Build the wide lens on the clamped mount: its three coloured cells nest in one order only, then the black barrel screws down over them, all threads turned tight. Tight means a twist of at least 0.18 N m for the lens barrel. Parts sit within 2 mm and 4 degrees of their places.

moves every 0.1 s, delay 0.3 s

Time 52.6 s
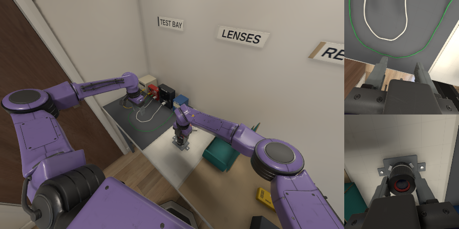C547 R515653339500600500431500573051e569578278 L450631375500600500580500440059e399560310

R500500500500565500500
R500500500500554500500
R500500500500538500500
R500500500500524500500
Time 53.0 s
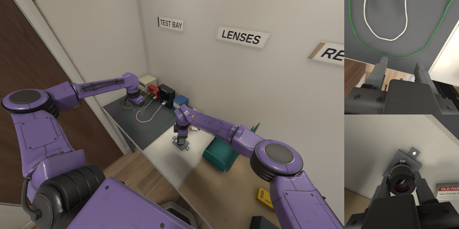C547 R515653339500600500509500600051e570579278 L450631375500600500580500440059e399560310

R500500500500512500500
hold
R500500500500502500500
hold
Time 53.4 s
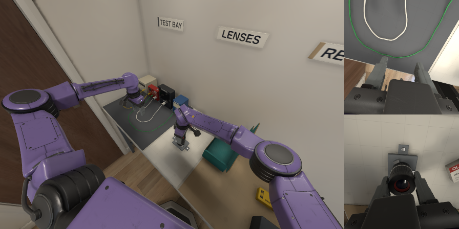C547 R515653339500600500548500588051e570580277 L450631375500600500580500440059e399560310

hold
hold
R500500500500489500513
R500500500500476500500
R500500500500456500500
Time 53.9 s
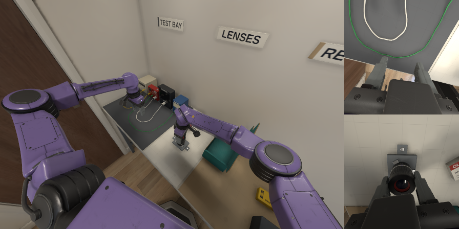C547 R515653339500600500552500585051e570581277 L450631375500600500580500440059e399560310

R501500500500441500500
R501500499500431500500
R501500499500427499500
R500499500500425500500
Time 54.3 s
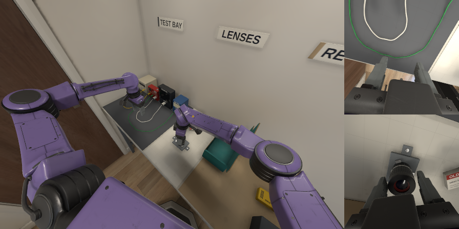C547 R515653339500600500524500597064e570580277 L450631374500600500580500440059e399560310

R500499500500425500500
R500500500500425500500
R500500500500425500500
R500500500500425500500
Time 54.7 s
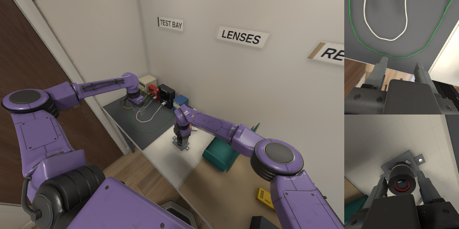C547 R515653339500600500445500583064e569578278 L450631375500600500580500440059e399560310

R500500500500425500500
R500500500500425500500
R500499499500424500500
R500499500500424500500
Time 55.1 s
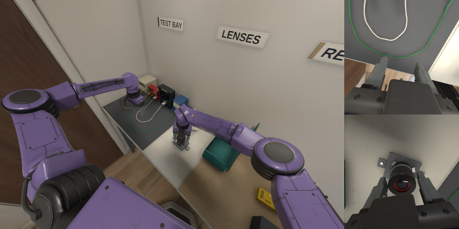C547 R515653339500600500401500513064e569577278 L450631375500600500580500440059e399560310

R500500500500425500500
R500500500500425500500
R500500500500425500500
R500500500500425500500
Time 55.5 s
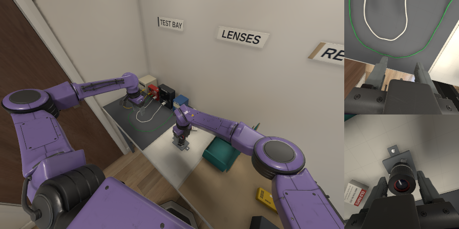C547 R515653339500600500426500433064e568575278 L450631374500600500580500440059e399560310

R500500499499425500500
R501500500499425500500
R501500500500426500500
R500499500500435500500
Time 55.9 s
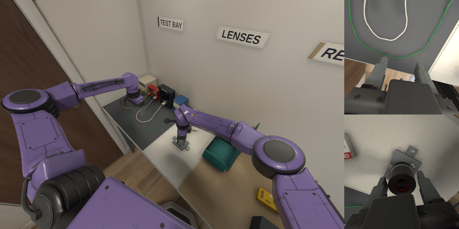C547 R515653339500600500501500400064e568574278 L450631374500600500580500440059e399560310

R500499500500447500500
R500499500500463500500
R500500500500478500474
R500500500500498500500
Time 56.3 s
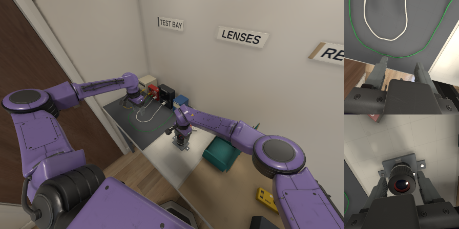C547 R515653339500600500573500431064e568574278 L450631374500600500580500440059e399560310

R500500499500518500500
R500500500500541500500
R500500500500559500500
R500500500500570500500
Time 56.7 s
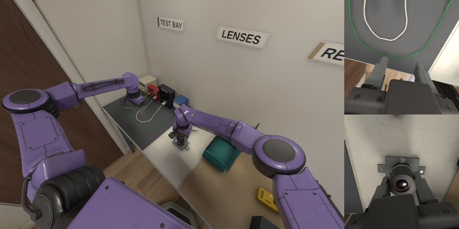C547 R515653339500600500586500449051e567573278 L450631375500600500580500440059e399560310

R500500500500574500500
R500500500500575500500
R500500500500575500500
R500500500500575500500
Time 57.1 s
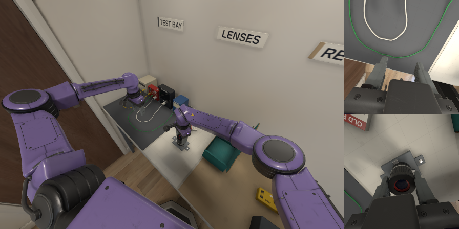C547 R515653339500600500538500408051e568574278 L450631375500600500580500440059e399560310

R500500500500575500500
R500500500500575500500
R500500500500575500500e500500500 Le500500499
R500500500500575500500
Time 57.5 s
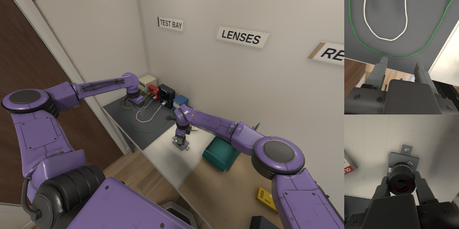C547 R515653339500600500456500410051e568575278 L450631375500600500580500440059e399560310

R500500500500575500500
R500500500500576500500
R500500500500576499500
R500500500500576499500
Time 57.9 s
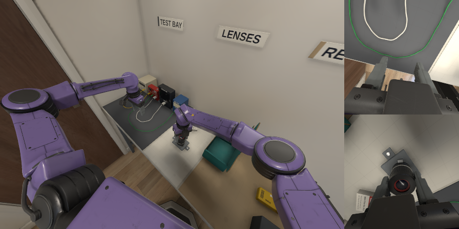C547 R515652339500600500403500475051e569575278 L450631375500600500580500440059e399560310

R500500500500575499500
R500500500500575499500
R500500500500575499500
R500500500500575500500
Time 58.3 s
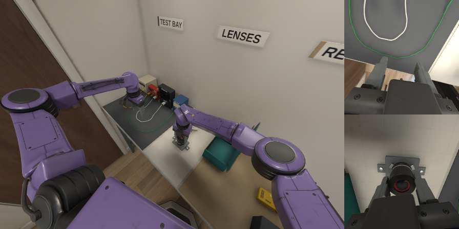C547 R515652339500600500418500557051e569576278 L450631375500600500580500440059e399560310

R500500500500574500500
R500500500500565500500
R500500500500553500500
R500500500500537500500
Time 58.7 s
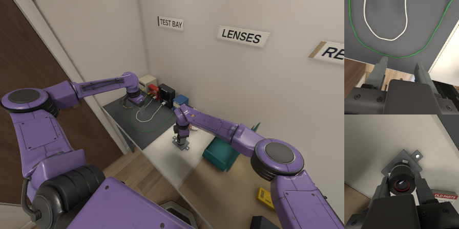C547 R515652339500600500478500598051e570578278 L450631375500600500580500440059e399560310

R500500500500522500513
R500500500500502500500
R500500500500482500500
R500500499500459500500
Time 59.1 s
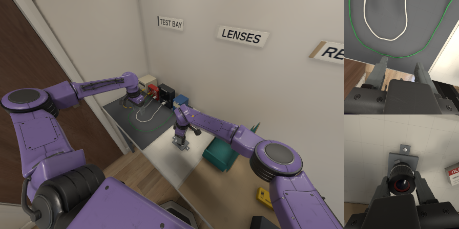C547 R515652339500600500545500589054e570579277 L450631375500600500580500440059e399560310

R501500499500442500500
R501500499500431500500
R500500500500426500500
R500500500500425500500
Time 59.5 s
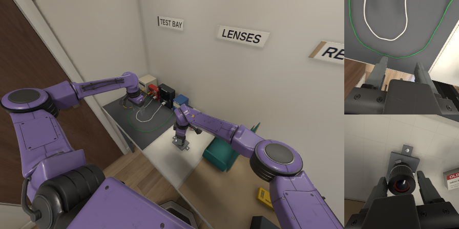C547 R515653339500600500524500597064e570579277 L450631374500600500580500440059e399560310

R500500500500425500500
R500500500500425500500
R500499500500425500500
R500499500500425500500
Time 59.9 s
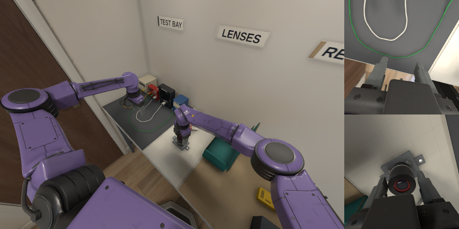C547 R515653339500600500445500583064e569578278 L450631374500600500580500440059e399560310

R500500500500425500500
R500500500500425500500
R500500500500425500500
R501500500500425500500
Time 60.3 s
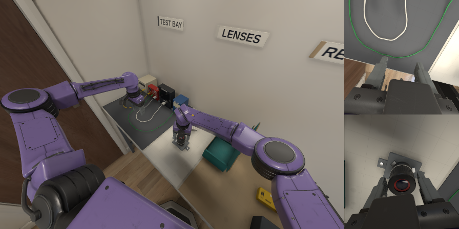C547 R515653339500600500403500523064e569576278 L450631374500600500580500440059e399560310

R500500500500424500500
R500499500500424500500
R500499500500425500500
R500500499500425500500
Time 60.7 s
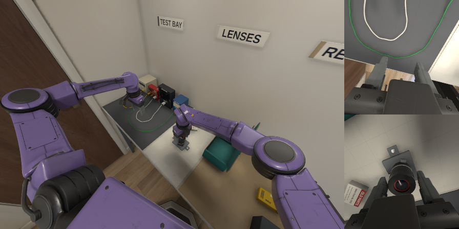C547 R515653339500600500425500434064e568575278 L450631374500600500580500440059e399560310

R501500499500425500500
R501500500499425500500
R501500500499427500500
R500500500500435500500
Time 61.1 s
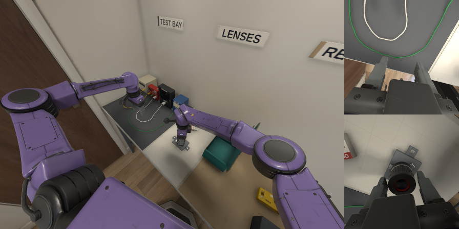C547 R515652339500600500490500400064e568574278 L450631374500600500580500440059e399560310

R500500500500447500500
R500499500500462500500
R500500500500476500500
R500500500500487500500
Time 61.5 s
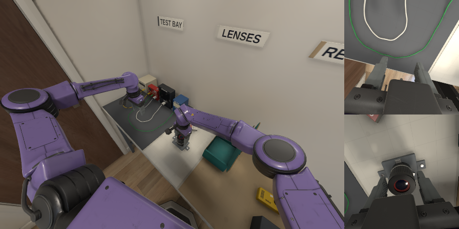C547 R515653339500600500567500426064e568573278 L450631374500600500580500440059e399560310

hold
hold
hold
hold
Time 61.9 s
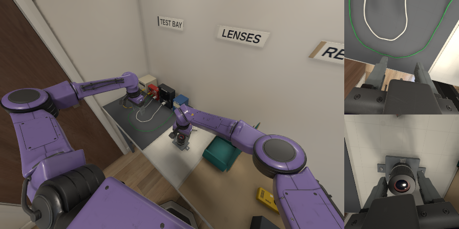C547 R515653339500600500588500453064e568573278 L450631375500600500580500440059e399560310

R500499499500512500483
R500499499500525500500
R500499499500543500500
R500499499500558500500
R500499499500568500500
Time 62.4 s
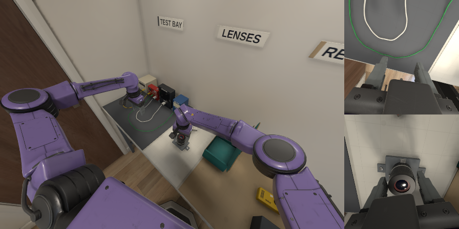C547 R515653339500600500588500453059e568573278 L450631375500600500580500440059e399560310

R500499499500572500495
R500499499500573500500
R500499500500573500500e500501500
R500499500500573500500
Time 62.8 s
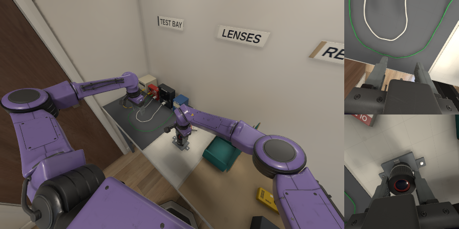C547 R515653339500600500548500413052e568574278 L450631374500600500580500440059e399560309

R500499500500574500500
R500499500500574500500
R500499500500574500500
R500499500500573500500
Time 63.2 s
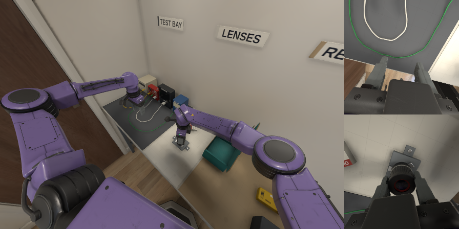C547 R515653339500600500468500405052e568575278 L450631374500600500580500440059e399560310

R500499500500573499500
R500499500500573499500
R500499500500574499500
R500500500500574499500
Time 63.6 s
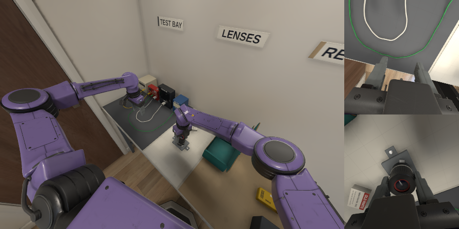C547 R515653339500600500413500451052e569576278 L450631374500600500580500440059e399560310

R500500500500573499500
R500500500500573499500e500500499
R500500500500572500500
R500500499500568500500
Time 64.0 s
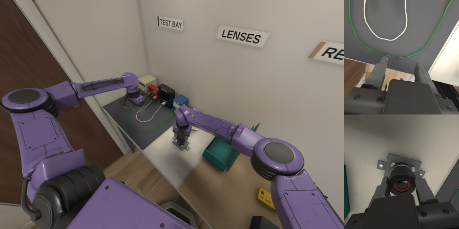C547 R515653339500600500405500532052e569577278 L450631375500600500580500440059e399560310

R500500499500562500500
R500499499500552500500
R500499499500543500500
R500499499500537500500
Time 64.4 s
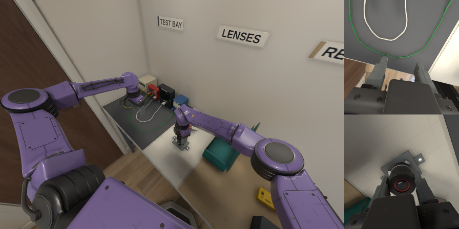C547 R515653339500600500468500595052e569578278 L450631375500600500580500440059e399560310

R500499499500533500500
R500499499500528500500
R500499499500521500500
R500499499500513500500
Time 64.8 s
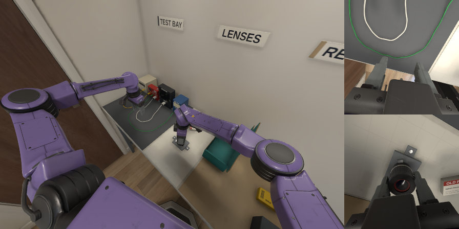C547 R515653339500600500516500599052e570579277 L450631374500600500580500440059e399560309

hold
hold
hold
hold
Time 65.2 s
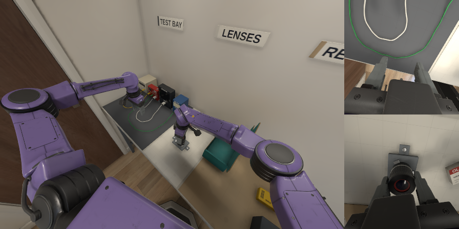C547 R515653339500600500545500589052e570579277 L450631374500600500580500440059e399560309

R500499499500501500519
hold
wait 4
R501500500
hold
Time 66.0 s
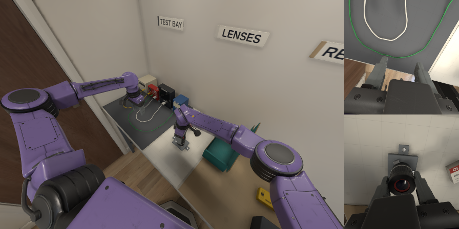C547 R515653339500600500547500588051e570579277 L450631374500600500580500440059e399560309

R501497501
R500491500
R501478499
R503464498
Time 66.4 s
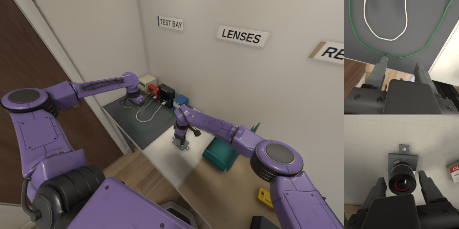C547 R515653339500600500547500588071e570579277 L450631375500600500580500440059e399560310

R508450497
R514441493
R520439490
R524443488
